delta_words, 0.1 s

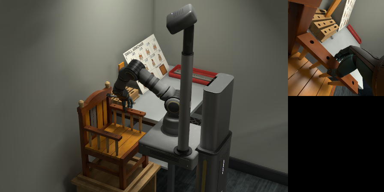R -99 1402 2438, 1 100 -1, 48 0 88, 31, tips 13 15 104, 18 59 105, 3 59 105. Base. Camera 1782, 0 47 88, 100 0 0

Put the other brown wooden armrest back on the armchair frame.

R down 5 tipaway 0 close 15t501514497i500493498m500495498 B500500500
